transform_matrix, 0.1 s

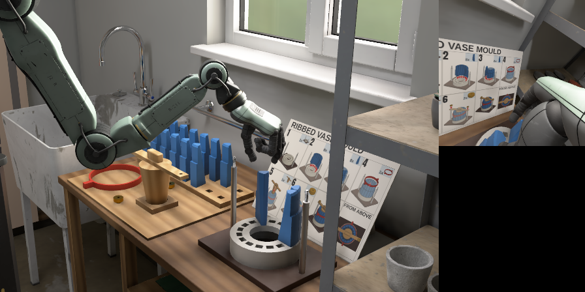R 494 -420 258, 11 4 -99, 36 -93 1, 22, tips 19 28 148, 20 84 150, 8 53 89, -13 48 80. Camera -701 -1155 814, 75 56 -35, 59 -80 0
matrix: 0.924 0.364 0.115 0.494 0.362 -0.931 0.035 -0.420 0.120 0.009 -0.993 0.258; gripper: 0.022; thumb: 0.019 0.028 0.148; index: 0.020 0.084 0.150; middle: 0.008 0.053 0.089; ring: -0.013 0.048 0.080

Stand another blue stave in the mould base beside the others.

matrix: 0.809 0.586 0.047 0.493 0.585 -0.810 0.033 -0.420 0.057 0.001 -0.998 0.259; thumb: 0.019 0.027 0.148; index: 0.019 0.084 0.149; middle: 0.007 0.053 0.089
